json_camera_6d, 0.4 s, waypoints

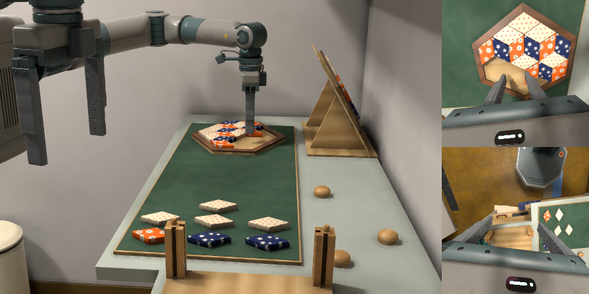R -215 -9 762, 0 95 32, 37 -30 88, 128. L 83 -59 1542, 0 94 33, 4 -33 94, 52. Base. Camera 500, 0 -95 -32
{"right": {"position": [-0.215, -0.009, 0.762], "rotation": [-0.931, -0.120, 0.345, 0.366, -0.300, 0.881], "gripper": 0.128}, "left": {"position": [0.083, -0.059, 1.542], "rotation": [-0.999, -0.009, 0.035, 0.036, -0.328, 0.944], "gripper": 0.052}, "base": [0.000, 0.000, 0.000]}

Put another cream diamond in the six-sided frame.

{"right": {"position": [-0.215, -0.010, 0.762], "rotation": [-0.931, -0.121, 0.345, 0.366, -0.301, 0.881], "gripper": 0.128}, "left": {"position": [0.052, -0.009, 1.394], "rotation": [-0.989, 0.052, -0.140, -0.149, -0.320, 0.936], "gripper": 0.052}, "base": [0.000, 0.000, 0.000]}
